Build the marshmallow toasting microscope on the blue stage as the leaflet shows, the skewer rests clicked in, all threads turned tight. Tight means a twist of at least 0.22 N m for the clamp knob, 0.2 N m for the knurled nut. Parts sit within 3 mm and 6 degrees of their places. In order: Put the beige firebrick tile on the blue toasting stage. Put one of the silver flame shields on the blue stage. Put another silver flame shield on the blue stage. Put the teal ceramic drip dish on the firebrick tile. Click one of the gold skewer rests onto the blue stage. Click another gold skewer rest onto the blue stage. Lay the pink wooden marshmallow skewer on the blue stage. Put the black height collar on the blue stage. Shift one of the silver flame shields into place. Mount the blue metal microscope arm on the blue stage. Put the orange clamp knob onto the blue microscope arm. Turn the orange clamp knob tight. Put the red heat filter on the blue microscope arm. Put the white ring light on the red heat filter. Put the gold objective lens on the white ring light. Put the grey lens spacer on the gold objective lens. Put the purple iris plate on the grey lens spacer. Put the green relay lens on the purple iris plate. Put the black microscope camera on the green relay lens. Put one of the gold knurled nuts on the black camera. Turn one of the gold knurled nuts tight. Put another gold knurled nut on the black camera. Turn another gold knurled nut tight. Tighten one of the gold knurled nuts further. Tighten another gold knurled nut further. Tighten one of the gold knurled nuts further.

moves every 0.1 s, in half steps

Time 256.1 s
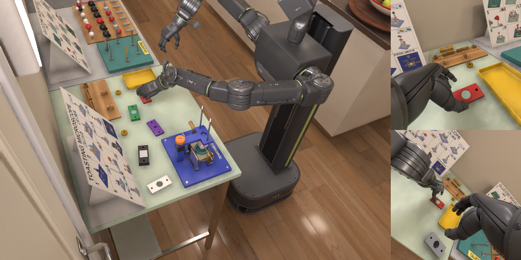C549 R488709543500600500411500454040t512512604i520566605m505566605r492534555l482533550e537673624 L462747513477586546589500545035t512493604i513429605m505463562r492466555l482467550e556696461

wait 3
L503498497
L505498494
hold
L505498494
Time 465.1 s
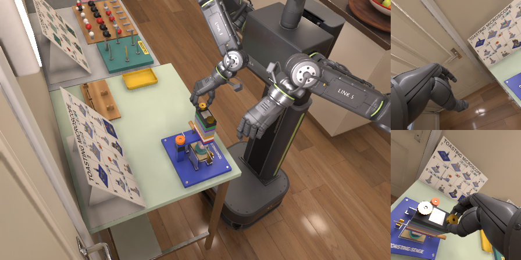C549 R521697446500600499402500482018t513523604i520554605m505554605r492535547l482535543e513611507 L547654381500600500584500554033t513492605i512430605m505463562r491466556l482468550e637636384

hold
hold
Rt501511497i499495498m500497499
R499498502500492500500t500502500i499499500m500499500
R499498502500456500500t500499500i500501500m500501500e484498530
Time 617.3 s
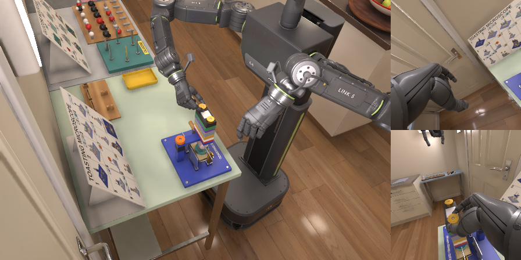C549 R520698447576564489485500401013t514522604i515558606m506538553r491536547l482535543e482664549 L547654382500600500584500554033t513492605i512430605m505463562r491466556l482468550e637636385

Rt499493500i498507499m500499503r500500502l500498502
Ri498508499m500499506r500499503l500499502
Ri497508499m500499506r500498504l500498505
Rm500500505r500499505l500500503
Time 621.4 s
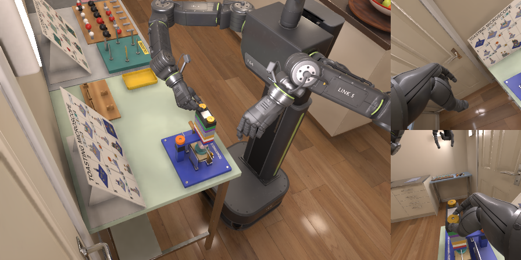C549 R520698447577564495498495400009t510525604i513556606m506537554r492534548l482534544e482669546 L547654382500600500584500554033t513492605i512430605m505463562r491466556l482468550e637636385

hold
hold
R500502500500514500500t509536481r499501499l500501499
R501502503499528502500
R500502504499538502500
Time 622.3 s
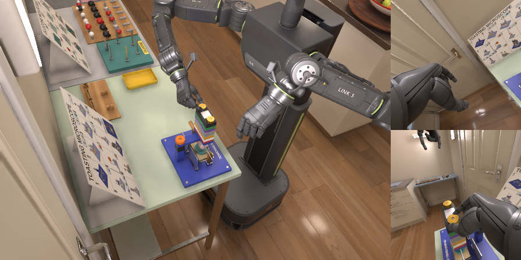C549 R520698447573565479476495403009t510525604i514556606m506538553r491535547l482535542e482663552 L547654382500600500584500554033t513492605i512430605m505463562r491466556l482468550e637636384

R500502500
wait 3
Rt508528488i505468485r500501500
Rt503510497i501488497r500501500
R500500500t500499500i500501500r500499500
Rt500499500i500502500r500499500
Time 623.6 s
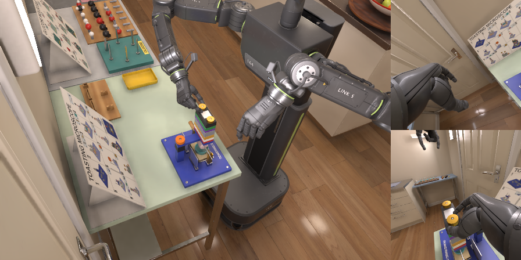C549 R520698447573564478475495403020t511518604i514563606m506537555r491535548l482534543e482663552 L547654382500600500584500554033t513492605i512430605m505463562r491466556l482468550e637636385

Rt502497500i498506499m500500505l500499503
R501496503i499501500m500500504l500499505
R501486503i500497500m500499504r500500502
R502474501500498500500i500496500r500500502l501500503
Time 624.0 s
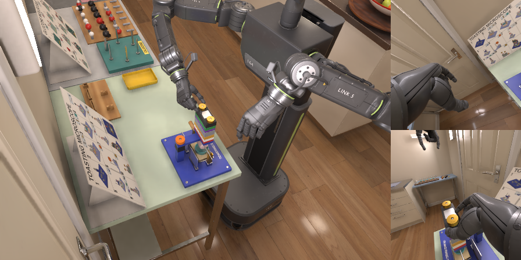C549 R520698447573564478475495403025t512514604i512567605m506537561r491534553l482533549e482663553 L547654382500600500584500554033t513492605i512430605m505463562r491466556l482468550e637636385

R505470492500488500500
R510474480503474499500r500500501e494508456
R512484470503462499500r500500501e492520434
R515490465503456499500
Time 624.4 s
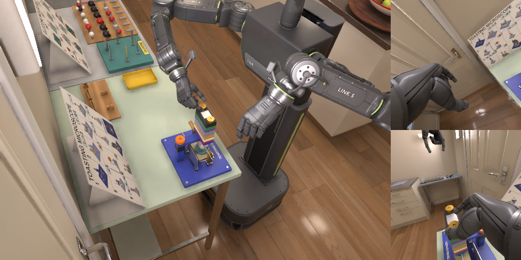C549 R521694444575565486485496401023t512514604i512564605m506536562r492534555l482533550e482663548 L547654382500600500584500554033t513492605i512430605m505463562r491466556l482468550e637636385

R516496463503454499500
R518496464503452499500
R518498464503452499500
R519498462503452499500
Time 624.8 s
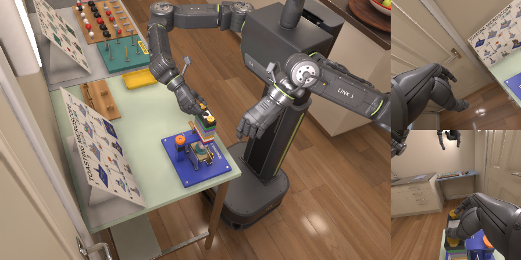C549 R523694439576565507511498401023t512514604i512564605m506536562r492534555l482533550e482667533 L547654382500600500584500554033t513492605i512430605m505463562r491466556l482467550e637636385

R519498462503452499500
R518500464503454499500
R517506468502458501500e527504404
R516512475502466501500
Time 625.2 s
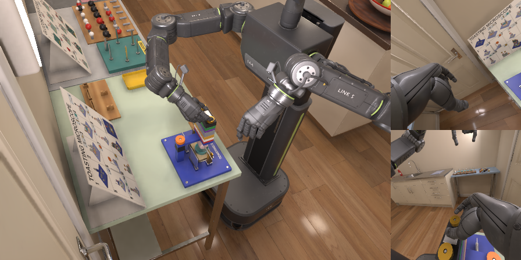C549 R525694433572564528536500407023t512514604i512564605m506536562r492534555l482533550e485670517 L547654381500600500584500554033t513492605i512430605m505463562r491466556l482468550e637636385

R511512486501476503500
R506506494
hold
R501500503
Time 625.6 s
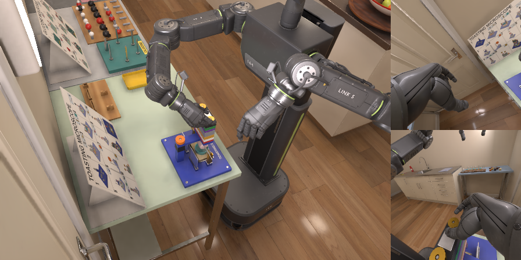C549 R527695431568564535546500411023t512514604i512564605m506536562r492534555l482533550e487670510 L547654381500600500584500554033t513492605i512430605m505463562r491466556l482468550e637636385

hold
hold
R501504503t500502500i500499500
R501508503500502500500t501506500i501493500
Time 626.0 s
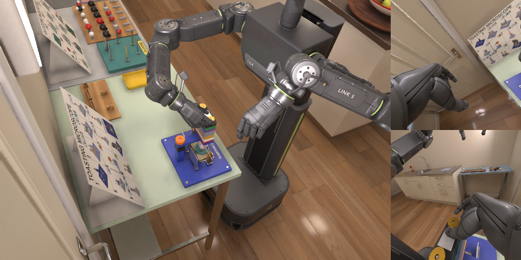C549 R527696431568565535546500411022t513515604i512563605m506536562r492534555l482533550e487670510 L547654381500600500584500554033t513492605i512430605m505463562r491466556l482468550e637636385

R501512503t500501500i500499500
R500512504t500508499i501492499m500500499r500500499
R500510504t500498500i500502500m499500500r500500501
R500508504r500500501
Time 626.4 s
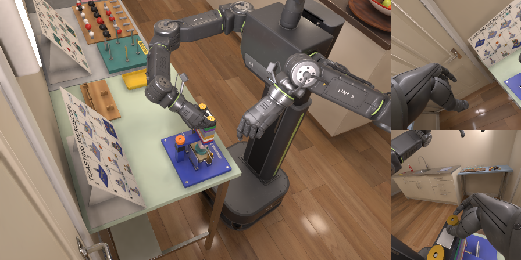C549 R526698431568564535545500411016t513519604i513559605m505536562r492534556l482533550e487671511 L547654381500600500584500554033t513492605i512430605m505463562r491466556l482468550e637636385

Rt500496501m500500501
hold
Ri500501500
R502500504t499498500r500500499
Rt498498500
hold
Rt498502500i500498500
Rt499504500i500496500
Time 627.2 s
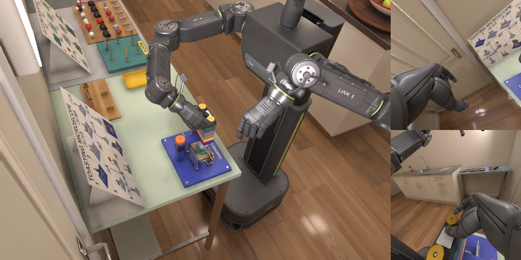C549 R527698431568564535545501411020t514517604i513562605m505536563r492534555l482533550e487671511 L547654381500600500584500554033t513492605i512430605m505463562r491466556l482467550e637636385

Rt499505500i500496500
Ri500496500
Rt499504500i500496500
Rt499504500i500496500
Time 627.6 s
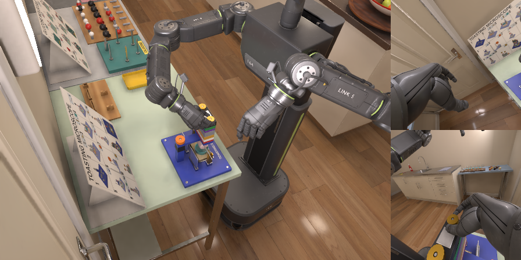C549 R527698431568564535545501411013t514521605i513557605m506536563r492534555l482533550e487671511 L547654381500600500584500554033t513492605i512430605m505463562r491466556l482467550e637636385

R501500503t498505500i499500500
Rt499508498i501493498
Rt500522492i503478492m500500498r500500498l500500498
Rt502535483i506466483m500500497
Rr500500497
Rt503536481i507465480m500500497l501500498
Rr500500498
Rm500500497r500500498l501500498
Rr500500498l500500498
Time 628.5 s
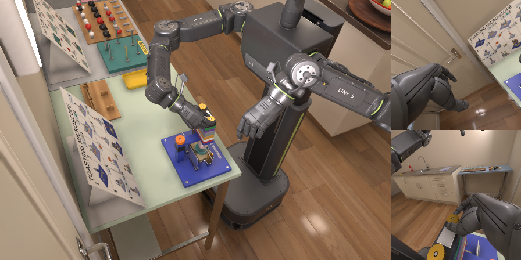C549 R527698432568564535545501411009t514524604i513556605m506536557r492534551l483533546e487671511 L547654382500600500584500554033t513492605i512430605m505463562r491466556l482467550e637636385

hold
R502500501498502499500m500500497r500500498l500500498
R501500503498512499500
R500500504498522499500
R498500506500532500500m500501499r500501499l500501499
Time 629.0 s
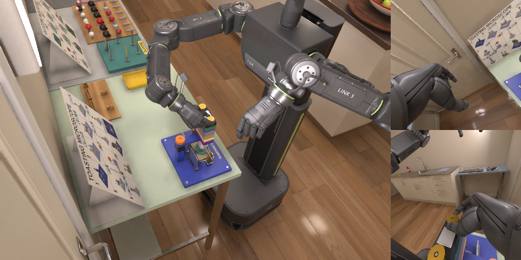C549 R526698432570564532541500409009t514524604i513555605m506536554r492533549l482533544e486671513 L547654382500600500584500554033t513492605i512430605m505463562r491466556l482467550e637636385

R500500507500536500500
R498500506500538500500e483488553
R497500505500538500500
R497500505500538500500i506465480m500500499r500501499l500501500
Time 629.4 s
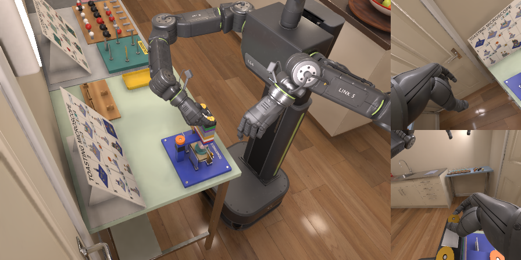C549 R527698432574564518523500403009t514525604i514555605m506537553r492534548l482534543e484670521 L547654382500600500584500554033t513492605i512430605m505463562r491466556l482468550e637636385

R497498505498536499500
R495498504498526499500
hold
hold
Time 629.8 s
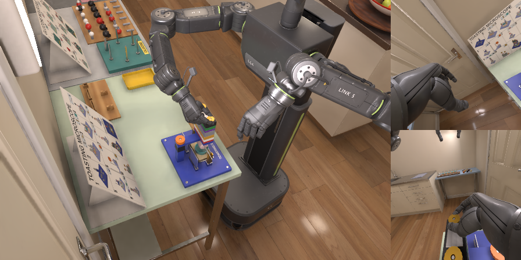C549 R527698432576564507509500400008t513525604i514555605m506537552r492535547l482535543e483668526 L547654382500600500584500554033t513492605i512430605m505463562r491466556l482467550e637636385

R494500501500504500500t506534482r499501499
hold
hold
R496498502500514500500
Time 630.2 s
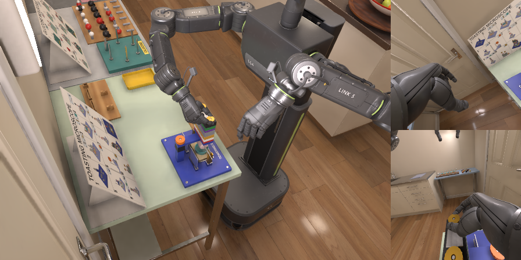C549 R527698432576564506508500400009t514525604i514555605m506537552r491536547l482535543e482668527 L547654382500600500584500554033t513492605i512430605m505463562r491466556l482467550e637636385

R495500504500528500500
R495500504500538500500
R494498506500540500500
R494498506500530500500
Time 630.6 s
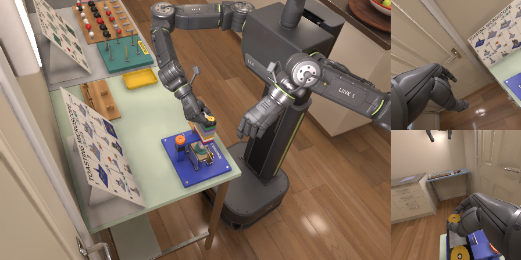C549 R527698432576564494492501400009t513525604i514555605m506537552r491536547l482535543e482665531 L547654382500600500584500554033t513492605i512430605m505463562r491466556l482468550e637636385

hold
hold
hold
Rt508534482
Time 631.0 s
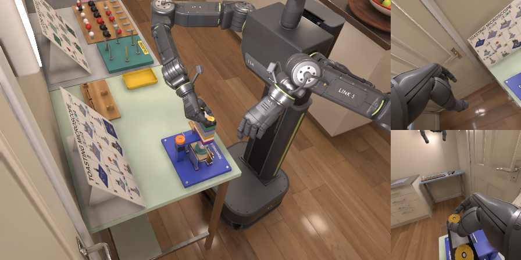C549 R527698432576564489485501401008t513525604i514555605m506537552r491536547l482535543e482662533 L547654381500600500584500554033t513492605i512430605m505463562r491466556l482468550e637636385

hold
Rt506527488i504472487
Rt501510497i500490497
Rt499500500i500501500
Rt498499500i501502500
Rt498499499i501502500
Rt499499499i501502500
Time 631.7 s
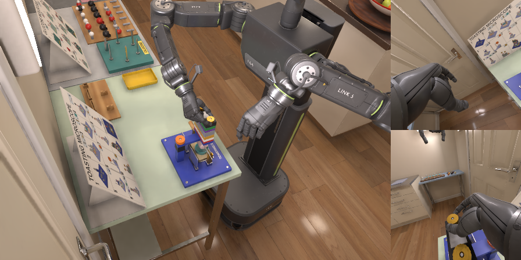C549 R526698432576564488484501401013t514522604i514558605m506537552r491536547l482535543e482662533 L546654382500600500584500554033t513492605i512430605m505463562r491466556l482468550e637636385

Rt498494500i500505500m500500502r500499501l500500501
Rt498492500i499505500m500500505l500499503
Rt498492501r500499505
Rt498492501i499500500m500500505r500499504l501498504
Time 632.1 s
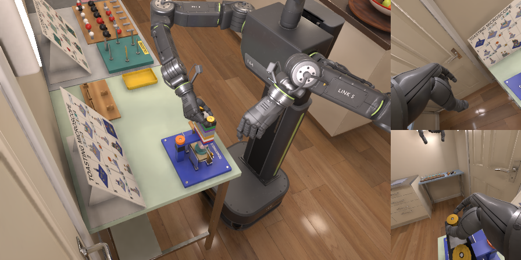C549 R526698432576564488484501401021t514517604i514563605m506537557r491535549l481534545e482662533 L547654381500600500584500554033t513492605i512430605m505463562r491466556l482468550e637636385

R501500503t498495501i499499500m500500505l501499503
R500498500500486500500t499500500m500499504r500498503l500500502e501514487
R501498498500472500500t500502500r500499503l500500501
R499498497497462501500r500500502l500500501
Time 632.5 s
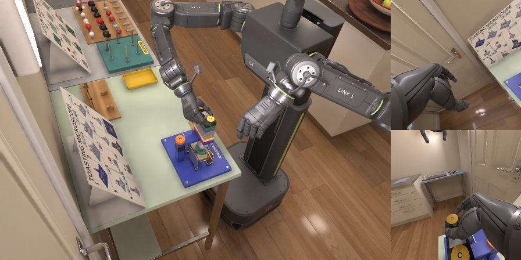C549 R526698432576564493490501401023t513513604i513562605m506536562r491533554l482533548e482663532 L547654382500600500584500554033t513492605i512430605m505463562r491466556l482467550e637636385

R500498496498456499500t500503500m500500501
R499498497498456499500r500501501l501500501
R502498497498454499500t498503500
R504498498498454499500t497502500r500500501
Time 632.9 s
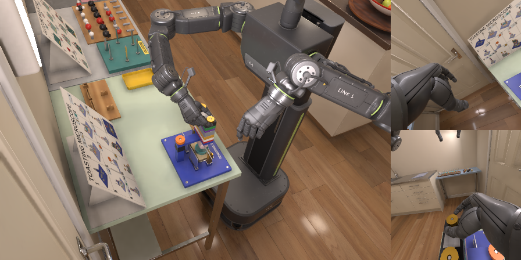C549 R526698432576564511514500401020t514516605i513562605m506536562r491534555l482533549e483669524 L547654381500600500584500554033t513492605i512430605m505463562r491466556l482468550e637636385

R504498498500454500500e518510433
R504498498500454500500
R503498499500456500500t497500500
R503500499498468499500
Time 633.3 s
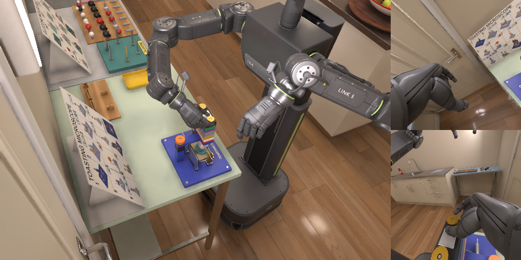C549 R527698431571564529538500407019t513517605i513562605m506536562r491534555l482533550e486671514 L547654381500600500584500554033t513492605i512430605m505463562r491466556l482468550e637636385

R502500501t497499500
hold
hold
Rt497498499
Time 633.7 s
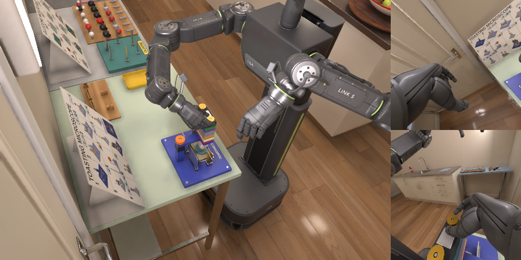C549 R527698431569564535545500411019t513517604i513562605m506536562r491534555l482533550e487672511 L547654382500600500584500554033t513492605i512430605m505463562r491466556l482468550e637636385

hold
Rt498503500i500498500
R499500502499500502500t499504500i500496500
R499502502i500496500
R499502502t500504500i500496500
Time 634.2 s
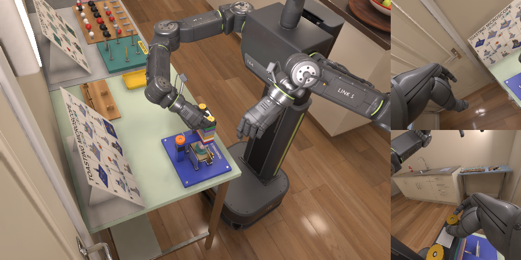C549 R526698431568564534545500411016t514519604i513558605m506536562r491534555l482533550e487671511 L547654382500600500584500554033t513492605i512430605m505463562r491466556l482468550e637636385

Rt499504500i500496500
Ri500496500
Rt498504500i500501500
Rt498501500i500499500
Rt499515495i502484495m500500499r500500499l500500499
R500500504500510500500t501529488i505470487m500500497r500500497l500500498
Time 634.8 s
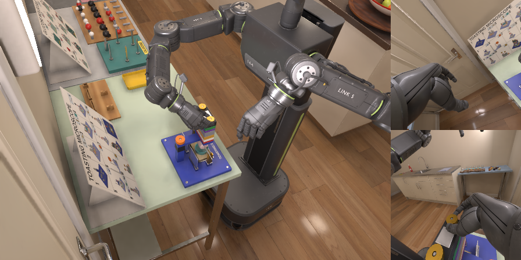C549 R526698431568564534545500411010t515523604i513556605m506536562r492534555l482533549e487671511 L547654382500600500584500554033t513492605i512430605m505463562r491466556l482468550e637636385

R500500504500522500500t502533485i506467484
R497500508500530500500t501526490i504475490m500500497r500500498l501500498
R499500509499534502500i504476490m500500497r500500498l501500498
R499500509500536500500t502529488i504472487r500500498e483488553
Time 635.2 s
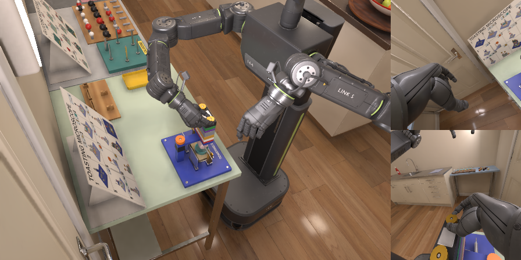C549 R526698431572565524531500405009t515524604i516556606m506537558r492533552l483533547e485671516 L547654382500600500584500554033t513492605i512430605m505463562r491466556l482468550e637636385

R502500508500538500500t502531485i503468483m500500497r500500498l500500498
R502500508498538499500t503534483i505465480r500500498l500500498
R500500507498536499500t504535481i506463478m500500497r500500498
R501502506498526499500t505535482r500501498l500501498
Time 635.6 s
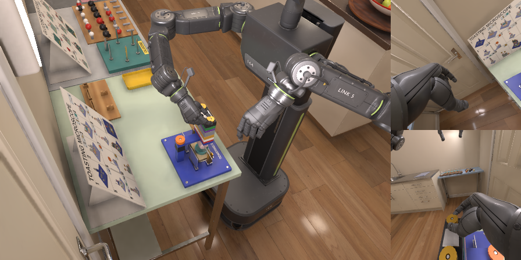C549 R526698432576565509512500401008t513525603i513556605m506537555r492533549l482533545e483669524 L547654382500600500584500554033t513492605i512430605m505463562r491466556l482468550e637636385

hold
Rt506534482m500501499
hold
Rm500501499r500501499l500501499
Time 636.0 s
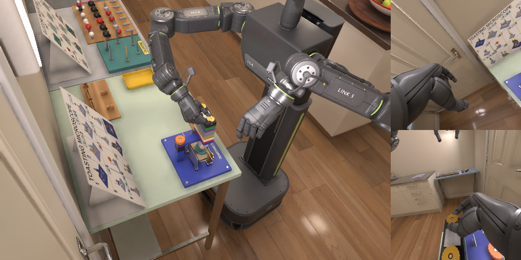C549 R526698432576564506508500400009t513525603i514556606m506538553r492534548l482534543e482668527 L547654382500600500584500554033t513492605i512430605m505463562r491466556l482467550e637636385

hold
hold
R501500503500514500500
R501502503499526502500r499501499
R501502506499538502500
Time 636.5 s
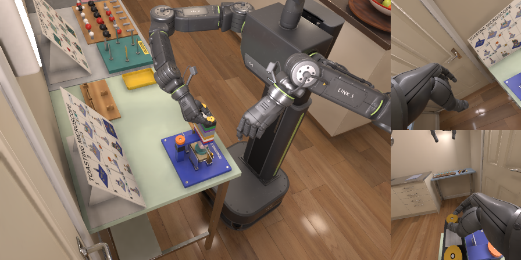C549 R526698432576565500500500400009t513525603i514556605m506538553r491535547l482535542e482667528 L547654382500600500584500554033t513492605i512430605m505463562r491466556l482467550e637636385

R501502506499540502500
R501500506500530500500
R501500503
Rt508534482i507463478
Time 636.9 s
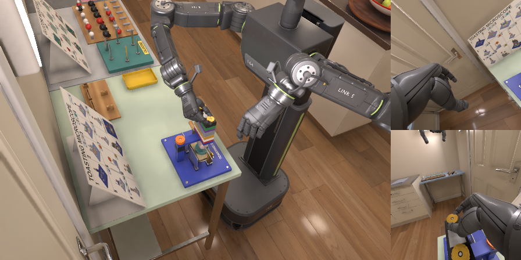C549 R526698432575565489485500401009t512525603i514556606m506538553r491536547l482535542e482663533 L547654382500600500584500554033t513492605i512430605m505463562r491466556l482468550e637636385

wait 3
Rt504519493i503479492
Rt499500500i500499500
Rt500499500i500501500
Rt500499500i499502500
